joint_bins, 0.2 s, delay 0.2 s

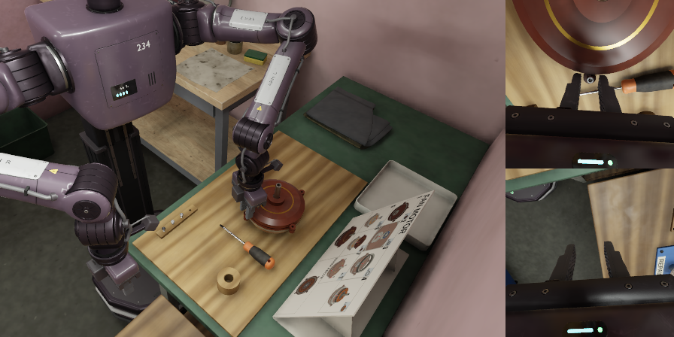R joints 114 55 -122 110 -74 9 53, 450 -270 173, 0 0 -100, 100 0 0, 39. L joints 103 25 -126 103 -58 5 61, 446 113 84, 0 0 -100, 97 -25 0, 23. Torso joints 815. Base. Camera 865 -372 924, -45 53 -72, 70 71 8

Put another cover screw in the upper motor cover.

128 128 128 128 128 128 128 90 124 120 136 143 125 118 149 63 128 128 128 128
